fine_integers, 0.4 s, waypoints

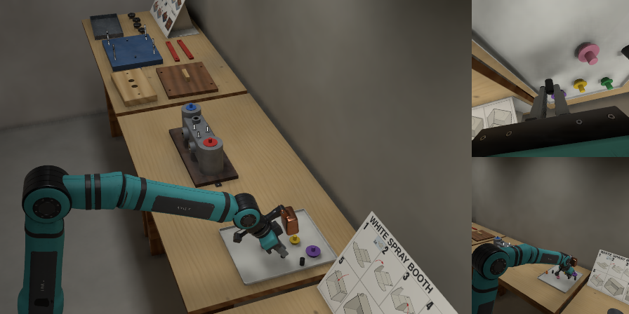R 806 -170 873, 54 -13 -83, 23 97 0, 15. Camera 108 -1276 2167, 35 73 -58, 90 -44 0
80632,-17020,87299,2998,25363,-946,1465

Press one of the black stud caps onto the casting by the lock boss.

82218,-3909,95632,2384,25417,-700,29
